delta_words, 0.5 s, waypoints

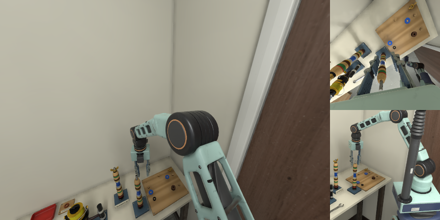R -129 585 462, 0 100 0, 99 0 12, 41. Base. Camera 800, 0 38 93, 100 0 0

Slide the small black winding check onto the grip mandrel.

R right 51 down 105 away 3 ccw 7 close 9 B500500500
